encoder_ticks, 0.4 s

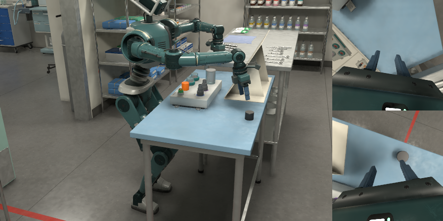R joints 87 32 -85 58 -92 79 -6, 641 -232 108, 19 13 -97, 54 -84 -1, 66. L joints 88 77 -85 124 -89 92 -88, 360 318 115, 0 -1 -100, -71 71 -1, 43. Torso joints 377. Base. Camera 918 -1915 728, -36 85 -38, 93 38 -3
3042,2407,1085,2710,997,2949,1980,66,3044,2919,1082,3456,1038,3096,1048,43,377,0,0,2048

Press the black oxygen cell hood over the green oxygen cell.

3021,2364,1078,2557,964,2892,2066,66,3044,2919,1082,3456,1038,3096,1048,43,377,0,0,2048
